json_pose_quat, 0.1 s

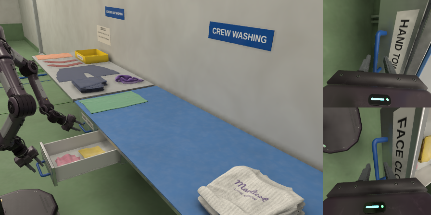R 152 -249 717, 45 0 -89, 89 -2 45, 38. L 518 106 712, 81 -1 -58, 58 -1 81, 38. Base. Camera -20 -1670 1629, 53 75 -39, 82 -57 2
{"right": {"position": [0.152, -0.249, 0.717], "rotation": [0.163, 0.693, 0.682, 0.167], "gripper": 0.038}, "left": {"position": [0.518, 0.106, 0.712], "rotation": [0.322, 0.635, 0.624, 0.323], "gripper": 0.038}, "base": [0.000, 0.000, 0.000]}

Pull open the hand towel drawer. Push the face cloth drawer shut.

{"right": {"position": [0.159, -0.248, 0.702], "rotation": [0.163, 0.695, 0.680, 0.167]}, "left": {"position": [0.532, 0.107, 0.703], "rotation": [0.322, 0.636, 0.624, 0.322]}}
